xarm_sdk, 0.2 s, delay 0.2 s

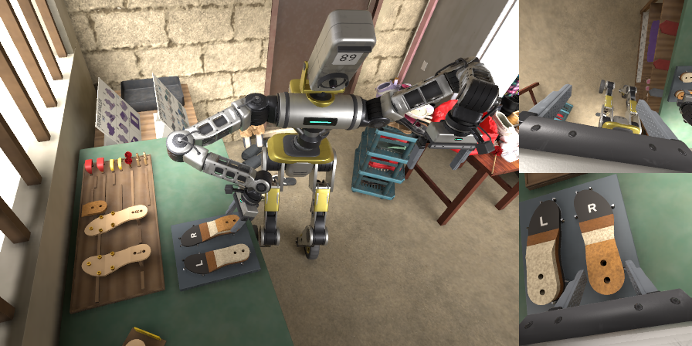R 324 -301 841, 13 -47 -87, -97 -26 0, 67. L 412 231 1230, 0 0 -100, 0 -100 0, 110. Base. Camera 983 -289 1787, -69 7 -72, 4 100 6
right.set_servo_cartesian([324.1, -301.3, 840.9, 179.9, -29.4, -75.0])
right.set_gripper_position(516)
left.set_servo_cartesian([412.0, 230.8, 1229.8, 179.9, 0.0, 0.0])
left.set_gripper_position(850)
base.move(0.0, 0.0, 0.0)

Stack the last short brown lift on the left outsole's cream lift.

right.set_servo_cartesian([326.2, -305.2, 859.3, 180.0, -29.4, -75.0])
left.set_servo_cartesian([412.0, 230.7, 1229.9, 180.0, 0.0, 0.0])
